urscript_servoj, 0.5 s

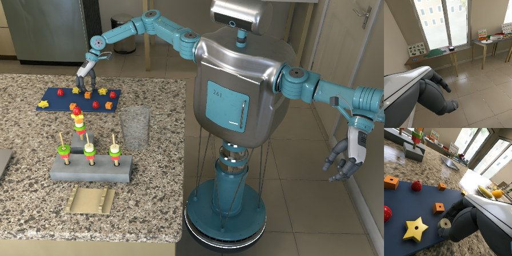R joints 94 113 -101 86 117 -44 -28, 316 -652 26, 3 14 -99, 99 -17 0, 23, tips 15 27 125, 21 64 126, 4 65 126. L joints 84 95 -44 104 84 -77 63, 456 509 291, 34 -37 -87, -73 -68 0, 14, tips 15 -27 124, 15 -67 125, 7 -44 74. Torso joints 300. Base. Camera 1266 604 991, -65 -44 -62, -59 81 4
servoj([1.6392, 1.9663, -1.7681, 1.5088, 2.0417, -0.7598, -0.4801]) # right
rq_move(195) # right
set_thumb([0.015, 0.027, 0.125]) # right
set_index([0.021, 0.064, 0.126]) # right
set_middle([0.004, 0.065, 0.126]) # right
servoj([1.4623, 1.6509, -0.7686, 1.8149, 1.4654, -1.3507, 1.0970]) # left
rq_move(218) # left
set_thumb([0.015, -0.027, 0.124]) # left
set_index([0.015, -0.067, 0.125]) # left
set_middle([0.007, -0.044, 0.074]) # left
set_torso([0.300])
set_base([0.000, 0.000, 0.0000])

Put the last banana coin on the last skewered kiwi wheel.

servoj([1.6215, 1.9805, -1.6963, 1.5239, 2.0185, -0.8095, -0.4450]) # right
rq_move(237) # right
set_thumb([0.016, 0.036, 0.123]) # right
set_index([0.021, 0.058, 0.124]) # right
servoj([1.4621, 1.6517, -0.7689, 1.8145, 1.4662, -1.3498, 1.0964]) # left
rq_move(217) # left
set_index([0.016, -0.066, 0.125]) # left
set_middle([0.006, -0.044, 0.074]) # left
set_base([0.000, 0.000, 0.0001])
